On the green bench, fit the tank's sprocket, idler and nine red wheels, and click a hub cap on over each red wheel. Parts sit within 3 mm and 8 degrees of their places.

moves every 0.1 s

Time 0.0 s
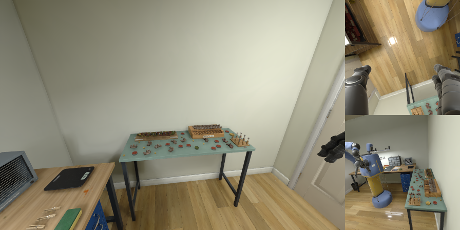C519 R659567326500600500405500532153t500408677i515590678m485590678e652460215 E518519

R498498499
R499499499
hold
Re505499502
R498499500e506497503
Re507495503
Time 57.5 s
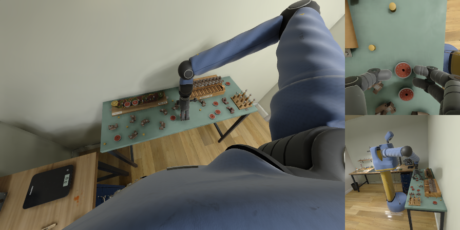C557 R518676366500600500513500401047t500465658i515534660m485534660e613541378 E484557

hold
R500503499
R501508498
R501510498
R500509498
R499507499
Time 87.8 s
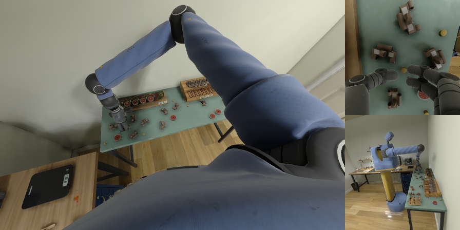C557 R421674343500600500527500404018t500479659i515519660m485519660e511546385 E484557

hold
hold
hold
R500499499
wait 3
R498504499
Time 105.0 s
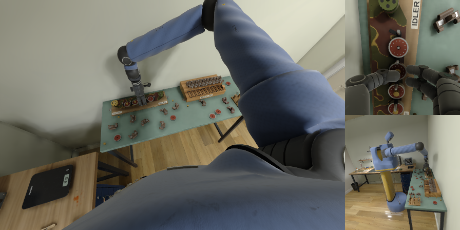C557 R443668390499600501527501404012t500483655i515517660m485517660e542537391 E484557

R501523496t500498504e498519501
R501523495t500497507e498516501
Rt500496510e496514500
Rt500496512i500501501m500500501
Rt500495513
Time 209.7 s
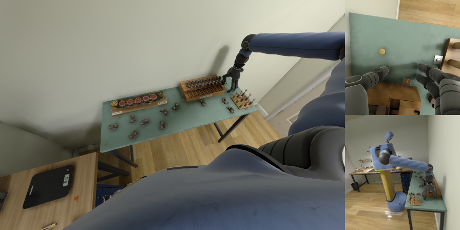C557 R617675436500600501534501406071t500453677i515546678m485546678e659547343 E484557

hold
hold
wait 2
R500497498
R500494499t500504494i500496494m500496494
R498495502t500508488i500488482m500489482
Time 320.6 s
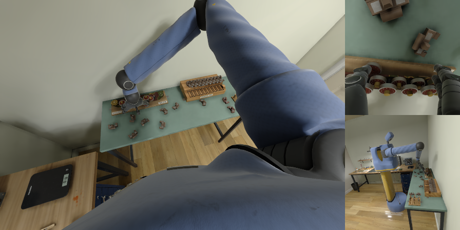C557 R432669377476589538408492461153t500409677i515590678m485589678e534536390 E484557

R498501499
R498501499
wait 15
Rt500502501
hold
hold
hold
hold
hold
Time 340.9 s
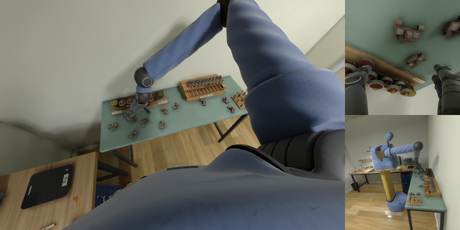C557 R437663365459588525436492423153t500409677i515590678m485589678e557534391 E484557

R514500491500482501500
R514501492501482501500
R514501493501481500500e534503497
R515501494501482500500e531502496
R515502496501482500500e533502495
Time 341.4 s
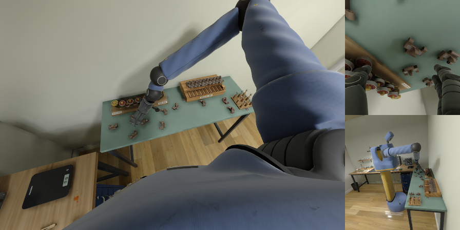C557 R445665360451587510469494405153t500409677i515590678m485589678e575537390 E484557

R516503496500482500500e530504495
R515502499500483501500e526500495
R514504499501484501500e523502495
R510504498501487500500
R507502499500491500500
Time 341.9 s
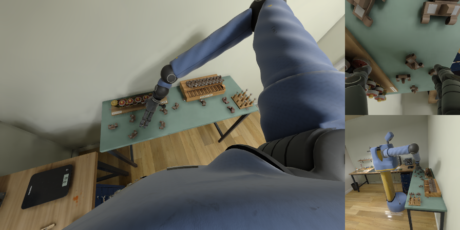C557 R452666359449586497497495400153t500409676i515590678m485589678e587537387 E484557

R503502499
R501502499500499500500
hold
hold
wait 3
R498501499
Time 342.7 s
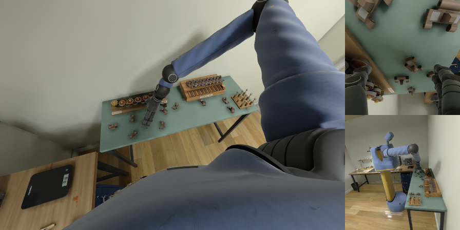C557 R454667359449586494503495400153t500409676i515590678m485589678e588537387 E484557

R496502499
R497503499
R498503498
R499503498
R500502499
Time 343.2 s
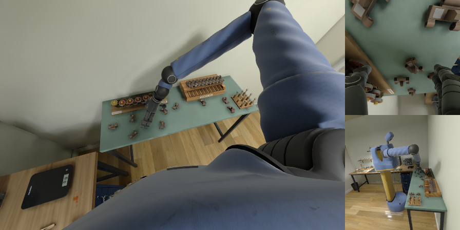C557 R453669359449586494503495400153t500408676i515590678m485589678e587539387 E484557

R500502499
hold
hold
R498501500t500502501
R497501501
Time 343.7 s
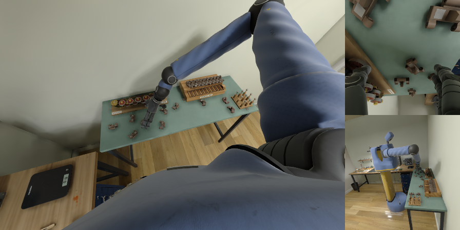C557 R453669359449586496503497400153t500408676i515590678m485589678e587539388 E484557

R497501502
R497500503
R497500503
R497501503t500503502
R498501503
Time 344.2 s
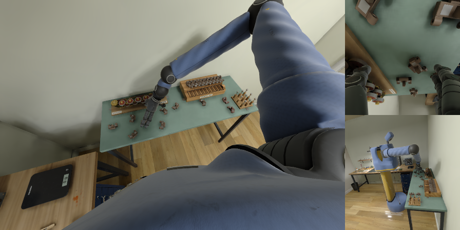C557 R452669361449586496503497400153t500408676i515590678m485589678e586539388 E484557

R499501503t500503501
R500501502
R501501501
R501501500498500499500
hold
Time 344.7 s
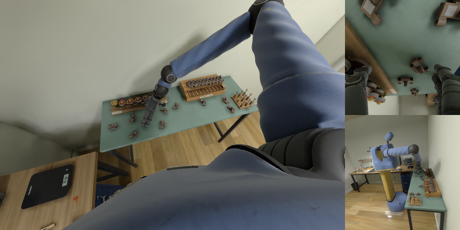C557 R452669363449586496503497400153t500409677i515590678m485589678e586539388 E484557

hold
R501501498
R502501498
R503501500
R503501502
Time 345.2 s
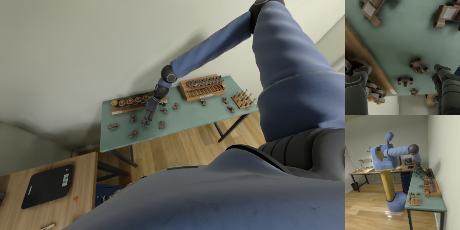C557 R453669363450586496503497400153t500409677i515590678m485589678e587539387 E484557

hold
R501501500
hold
hold
hold
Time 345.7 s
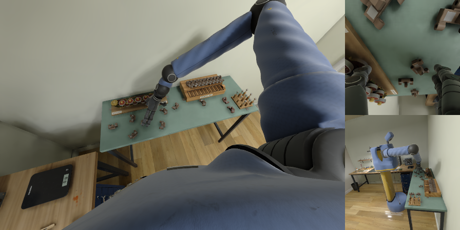C557 R453669363450586496503497400153t500409677i515590678m485589678e588539387 E484557

hold
hold
hold
hold
hold
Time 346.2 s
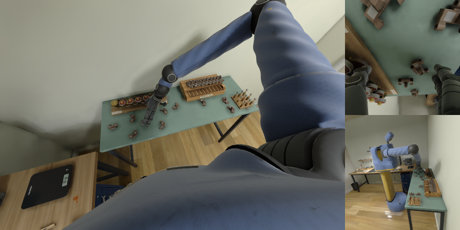C557 R453669363450586496503497400153t500409677i515590678m485589678e588539387 E484557

hold
hold
R501501499e501499500
hold
R502501500
R502501502
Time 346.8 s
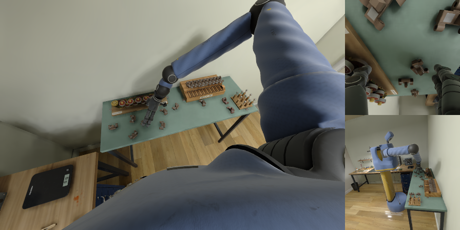C557 R454671364450586496503497400153t500409677i515590678m485589678e588539387 E484557

hold
R500501501
hold
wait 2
R499501500
R498501501
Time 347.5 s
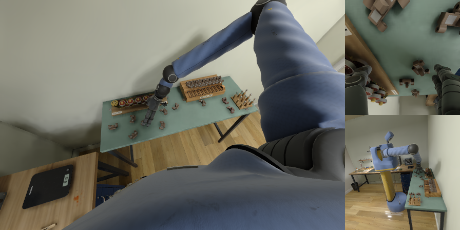C557 R454671364450586496503497400153t500409677i515590678m485589678e588539387 E484557

R498501502
hold
R500501501
R501501500
R502501500
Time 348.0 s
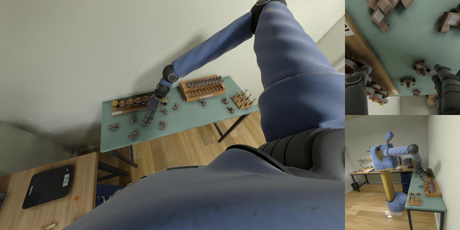C557 R454671366450586496503497400153t500409677i515590678m485589678e588539387 E484557

hold
R501501499
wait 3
R501501499
R502501500
R503501500
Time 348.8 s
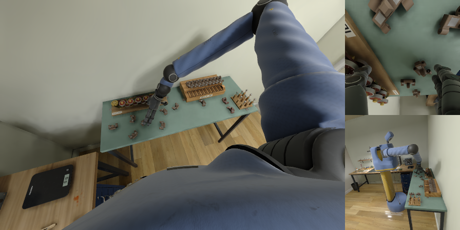C557 R455671366450586496503497400153t500409677i515590678m485589678e590539387 E484557

hold
R501501499
hold
hold
R500501498
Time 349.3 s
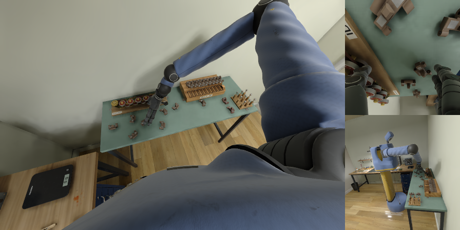C557 R456671366450586496503497400153t500409677i515590678m485589678e590539387 E484557

hold
hold
hold
hold
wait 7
R501500498t500503501
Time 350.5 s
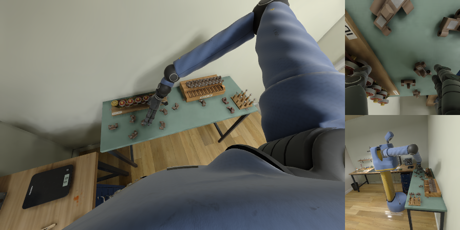C557 R456671366450586496503497400153t500409676i515590678m485589678e590539387 E484557

R502500499
R503501499
R503501498
hold
hold
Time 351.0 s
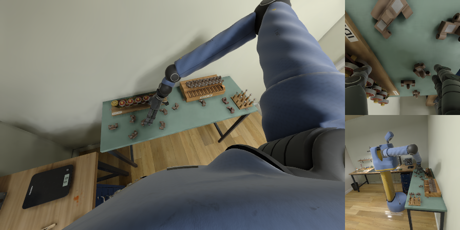C557 R457671366450586496503497400153t500409677i515590678m485589678e592539386 E484557

hold
R500501497
R501501496
R502501495
R503500495
R503500496
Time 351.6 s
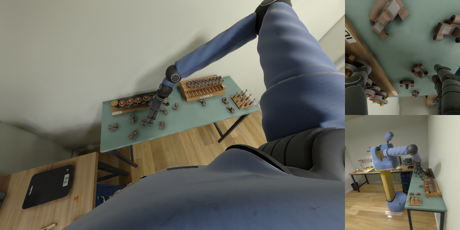C557 R458671365450586496503497400153t500408676i515590678m485589678e593539386 E484557

R502501497
R501501498
hold
hold
R501500497t500504502
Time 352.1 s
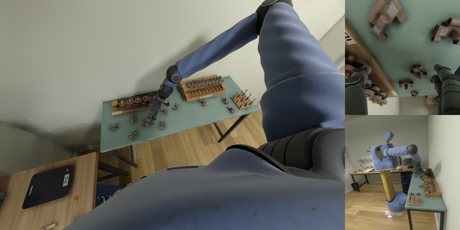C557 R459671364450586496503497400153t500408676i515590678m485589678e593539386 E484557

R503500496
R503501496
R503501496
R503501496
R503501496e508508498
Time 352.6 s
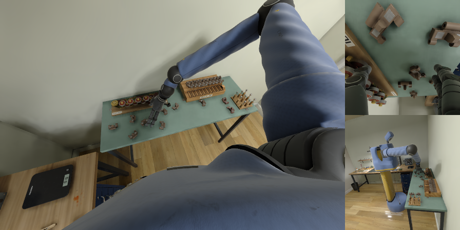C557 R460671363450586496503497400153t500409677i515590678m485589678e595540385 E484557

Re508510498
hold
Rt500504501
hold
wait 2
R501501498
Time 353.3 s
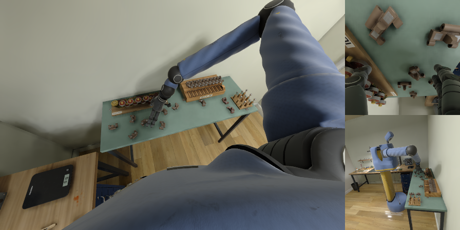C557 R461671363450586496503497400153t500409676i515590678m485589678e596542385 E484557

R502501498
R503501497
R503501497
R502501498
hold
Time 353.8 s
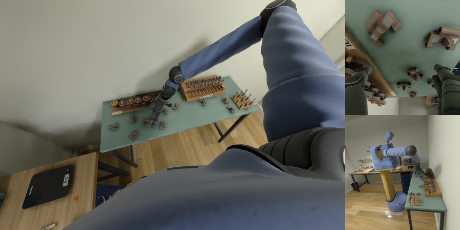C557 R462671362450586496503497400153t500410677i515590678m485589678e598542384 E484557

hold
Rt500503502
hold
hold
Rt500502501
R500501499
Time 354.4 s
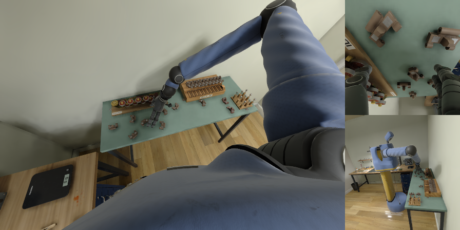C557 R462671362450586496503497400153t500410677i515590678m485589678e598542384 E484557

R502501498
R504501498t500501500
R505501497
R505501497
R504501497t500502500
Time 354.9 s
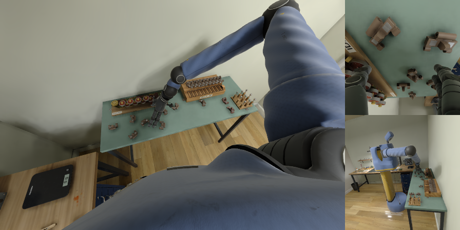C557 R464671362450586496503497400153t500409677i515590678m485589678e600542384 E484557

R504501497
R503501498
R502501498
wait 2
Rt500503502
hold
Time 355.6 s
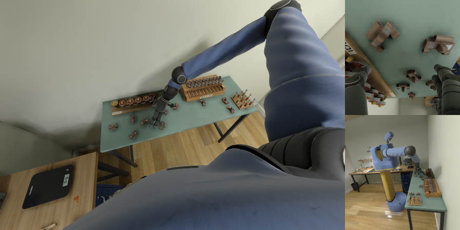C557 R465671362450586496503497400153t500409676i515590678m485589678e601542383 E484557

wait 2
R500501499
R500501500
R501501501
R502501501
R503501500
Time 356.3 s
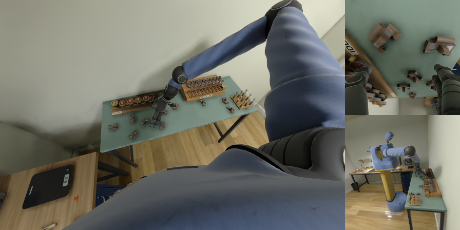C557 R466671363450586496503497400153t500409677i515590678m485589678e602542383 E484557

R503501500
R503501499
R503501499t500501500
R503501499
R503501499
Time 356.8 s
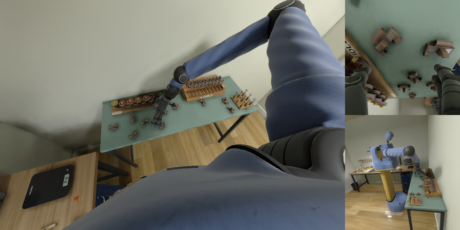C557 R468671363450586496503497400153t500409676i515590678m485589678e604542382 E484557

R503501499
R503501500
hold
hold
hold
R499501498
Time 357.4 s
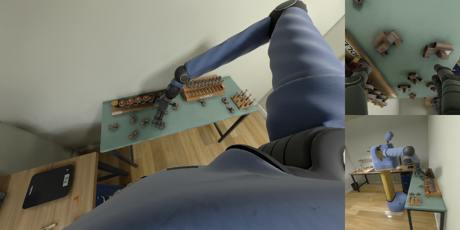C557 R469671364450586496503497400153t500408676i515590678m485589678e605542382 E484557

R497501497t500503501
R496501496e498501501
R496500496e498499501
R497500495t500504502
R497500495
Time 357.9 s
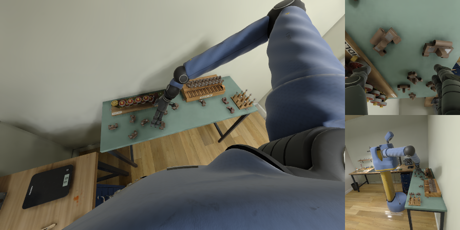C557 R468671363450586496503497400153t500408676i515590678m485589678e604541382 E484557

R498498497t500505503
R499496498t500505502
R499494499
R499493500
R496492503497503500500t500498499
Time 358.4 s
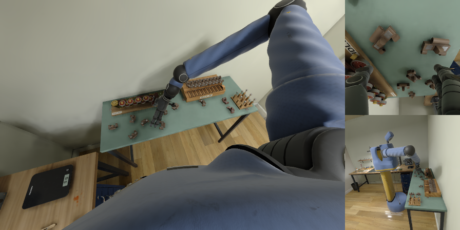C557 R467669362450586495503496400153t500413678i515590678m485589678e604540382 E484557

R493493506496507500500t500497499
R491495510495508499500t500497499
R492497511496507499500t500498499
R494499507498505500500e497499501
R498501501e499502500
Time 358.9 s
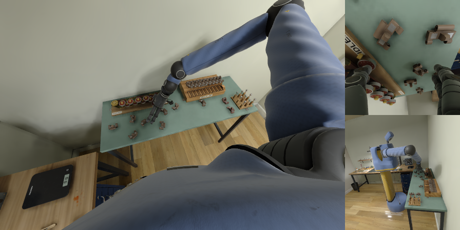C557 R464667367450586494491488401153t500409677i515590678m485589678e602539383 E484557

R500501499500500500500
hold
hold
hold
R499500499
R500502498
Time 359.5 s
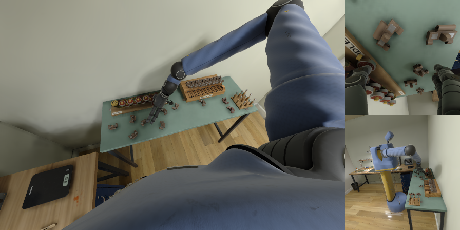C557 R464668367450586494491488401153t500409677i515590678m485589678e602540383 E484557

R500503498
R500502498
R500502497
R500502495
R500501493t500502501
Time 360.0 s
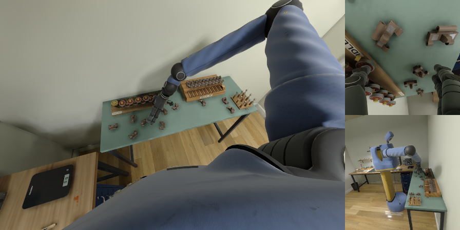C557 R464669366450586495491489401153t500407676i515590678m485589678e602541383 E484557

R500501493
R501500493t500503502
R502500493t500504502
R502501493t500504502
R502501494
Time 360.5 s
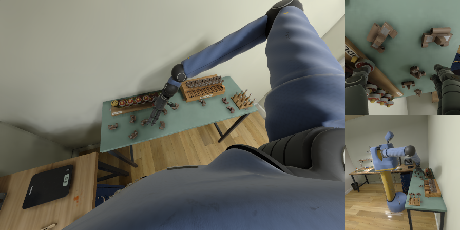C557 R465669364450586495491490401153t500407676i515590678m485589678e602541383 E484557

R502501496t500505502
R502501498t500504501
Rt500504501
hold
hold
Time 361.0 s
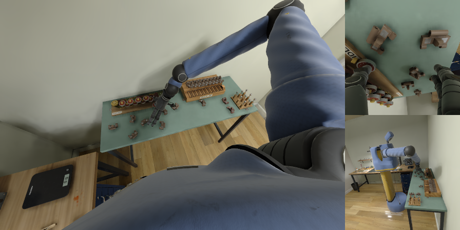C557 R466669363450586496491490401153t500409677i515590678m485589678e603541382 E484557

hold
R501501498
R503501499
R503501499
R503501499
R502501499
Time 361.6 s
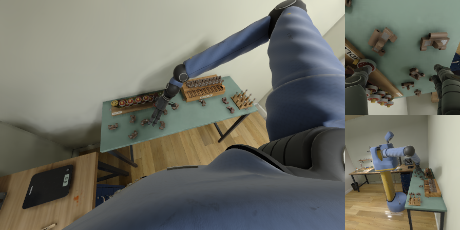C557 R467669364450586496491490401153t500410677i515590678m485589678e605541382 E484557

R502501499t500502501
R502501499e502499499
R502501499t500501501
R502501499
R503502499t500501500
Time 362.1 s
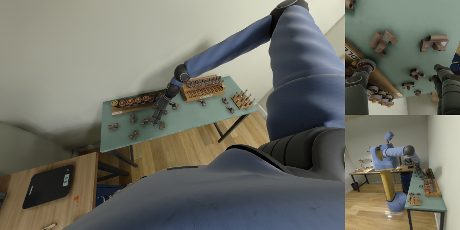C557 R469669364450586496491490401153t500409677i515590678m485589678e605541382 E484557

hold
hold
hold
hold
hold
hold
hold
hold
hold
hold
hold
Rt500502501
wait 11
Rt500503502
hold
Rt500503501
hold
hold
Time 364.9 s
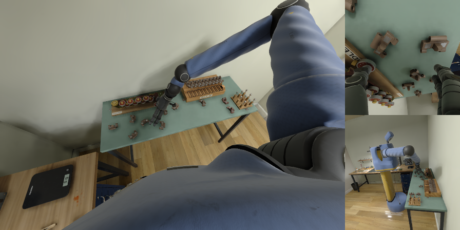C557 R469669364450586496491490401153t500409677i515590678m485589678e606541381 E484557

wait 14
Rt500502501
hold
hold
hold
hold
hold
hold
R497501499
R495501499
R494501500
R495501502
R496501503t500503501
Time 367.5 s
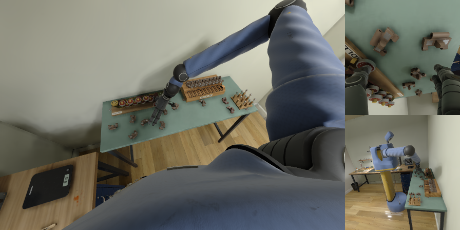C557 R467669365450586496491490401153t500409677i515590678m485589678e604541382 E484557

R498501503
R499501503
R501501502
R502501500
R503501499t500501500
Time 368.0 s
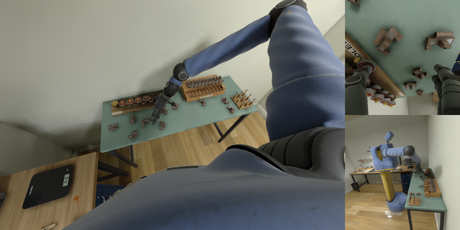C557 R467669366450586496491490401153t500410677i515590678m485589678e605541382 E484557

R503501499
R503501499
R503501498
R503501498
R503501499
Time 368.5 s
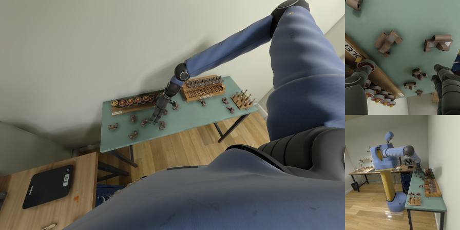C557 R469669366450586495491490401153t500409676i515590678m485589678e606541381 E484557

R503501499
R503501499t500501501
R502501499
R501501499
hold
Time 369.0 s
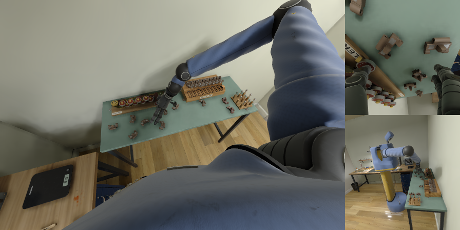C557 R470669366450586495491490401153t500408677i515590678m485589678e608541381 E484557

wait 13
Rt500502500
hold
hold
hold
hold
hold
Rt500503502
hold
hold
hold
Rt500503501
hold
hold
hold
hold
Rt500503501
hold
hold
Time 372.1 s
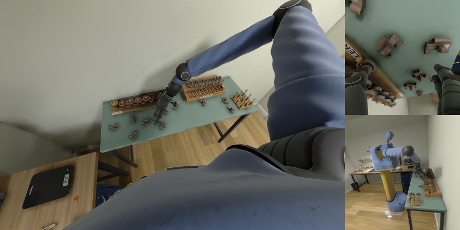C557 R470669367450586496491490401153t500409677i515590678m485589678e608541381 E484557

hold
hold
hold
R498501498
R496501497
R494501495
